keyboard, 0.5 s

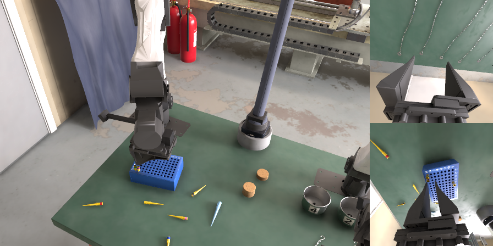R -120 651 601, 1 100 0, 27 -1 96, 17. L 287 610 267, 3 100 1, 86 -2 -50, 75. Camera 730, 0 66 75, 100 0 0

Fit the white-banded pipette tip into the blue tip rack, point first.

R> d32 r4 w37
